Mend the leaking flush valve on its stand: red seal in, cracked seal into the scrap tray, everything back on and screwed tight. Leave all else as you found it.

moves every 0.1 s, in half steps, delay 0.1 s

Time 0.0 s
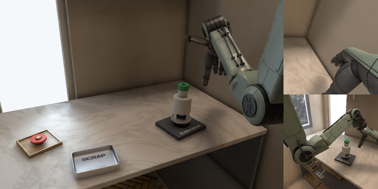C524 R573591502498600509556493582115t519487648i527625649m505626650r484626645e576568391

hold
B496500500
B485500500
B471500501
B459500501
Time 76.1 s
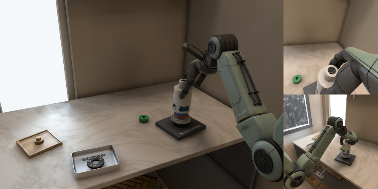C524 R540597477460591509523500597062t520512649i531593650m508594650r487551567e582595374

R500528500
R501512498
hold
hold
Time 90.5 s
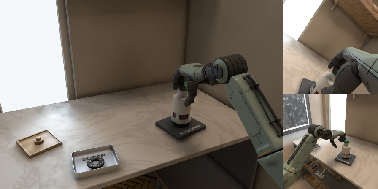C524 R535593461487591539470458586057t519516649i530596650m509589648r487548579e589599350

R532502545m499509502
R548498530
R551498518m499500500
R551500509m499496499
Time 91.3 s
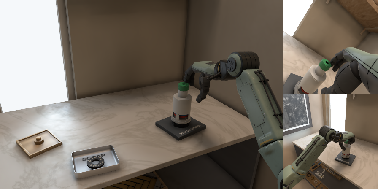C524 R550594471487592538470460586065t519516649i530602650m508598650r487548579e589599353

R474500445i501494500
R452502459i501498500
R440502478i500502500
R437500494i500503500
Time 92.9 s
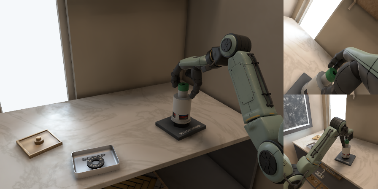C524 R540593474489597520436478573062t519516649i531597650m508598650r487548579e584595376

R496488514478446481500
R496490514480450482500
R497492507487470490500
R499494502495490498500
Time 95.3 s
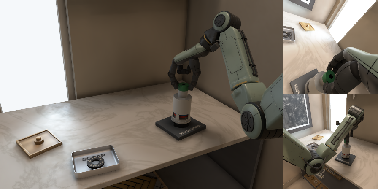C524 R539590476500600500411500545032t519530648i531581650m508582650r487548579e581584400

R500498500502540501500
R500498500501544498500t504534488i497482495m499482493r500500497
R499498502501544498500m499481493r500500497
R500498500500544500500r500500497
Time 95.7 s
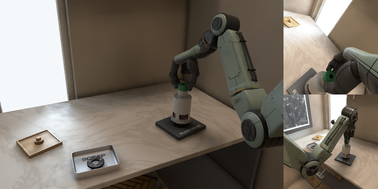C524 R539590475500600500428500569030t519531648i531580650m508581650r487548574e580587394

R502498501500546500500r500501497
R502498501501544498500
R502498501503528499500r500501497
R504498502
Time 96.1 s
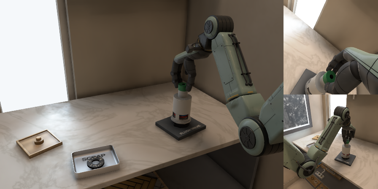C524 R539590475500600500453500588030t514531648i531579649m508582650r487549571e577589390

Rt511534488i498485495r500501498
hold
R504498502500504500500t511532489m499482493r500502499
R504498502500516500500
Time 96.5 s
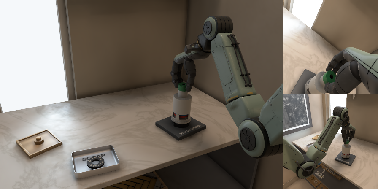C524 R539590475500600501454500589030t515531648i532579649m508582650r487550568e577589389

R504498502500528500500
R504498502500532500500t512532490i497486496
R504498502501532498500
R505498502499522497500t514532489
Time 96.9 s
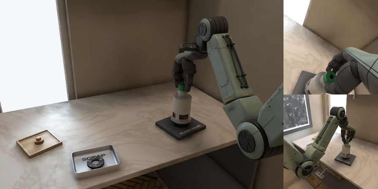C524 R539590476500600501471499596030t514531648i532579649m508582650r487552568e576590387

hold
Rt514531490i496486496m500484494
R502498501500502500500
R502498501500500500500t511523494i497490497m500488496
R500498500500494500500t503508499i499496499m499496499
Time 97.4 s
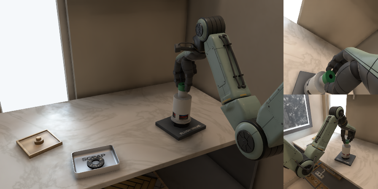C524 R539590476500600500477500597030t515531648i532579650m508580650r487552568e575590387

R500498500500488500500t499500500i501500500m499500500
Rt499500500m500501500
Rt500500499i500501500
Rm500501500
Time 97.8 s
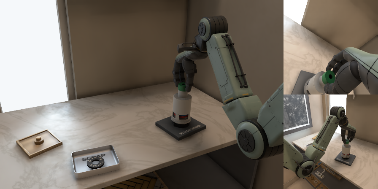C524 R539590476500600500471500596033t515529649i533580650m507581650r487552568e575589388

Rt500498500i499503500m500503500
Rt502494500i499507499m500507499r500499503
R500496500t504491500i499510499m500510499r500499506
R500478500500508500500t504491500i499511500m500510499r500499506
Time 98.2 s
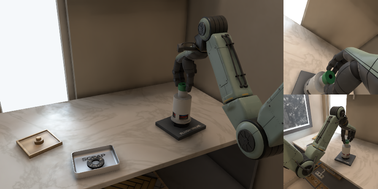C524 R539590476500600500471500596043t516525648i532586649m508587650r487551570e575589388

R501460498500514500500t503491500i499510500m500510500r500499506
R506450496t501491501i499510501m500510501r500498505
R513452495502502501500t501490500i499510500m500510500r500498505
R525464489510496502500t500489500i500511500m500510500
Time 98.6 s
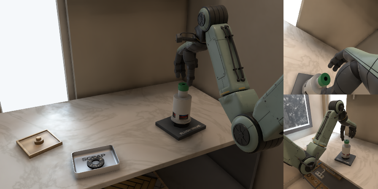C524 R540581475500600501478499597068t519513649i531600650m508600650r487549577e573587391

R537478481520492504500t500490500i500509500m500509500
R549486474525490507500
R560486470526488510500
R562486469528488510500i500501500
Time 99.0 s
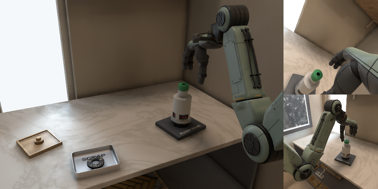C524 R549576471495598517472483594089t519502649i531610650m508610650r487548580e579591385

R562486469529488509500
R551488474524490506500
R534492482515494505500
R517498492507498503500
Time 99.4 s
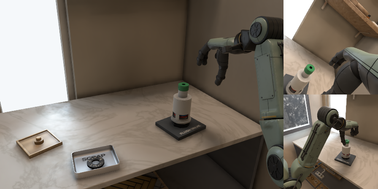C524 R561572466487593534466463587090t519501649i531611650m508611650r487548580e588597369

hold
R500502500500500500500
hold
hold
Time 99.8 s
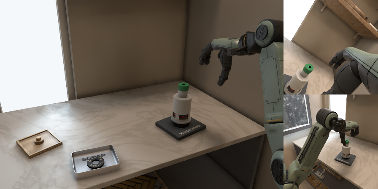C524 R562572466486592536466461586090t519501649i531611650m508611650r487548580e589597366

hold
hold
hold
hold
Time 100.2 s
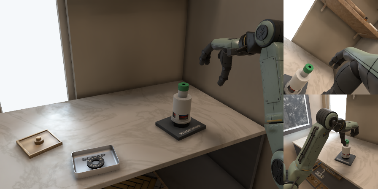C524 R562572466486592536466461586090t519501649i531611650m508611650r487548580e589597366

hold
hold
hold
hold
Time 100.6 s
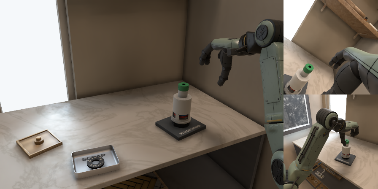C524 R562572466486592536466461586090t519501649i531611650m508611650r487548580e589597366

done
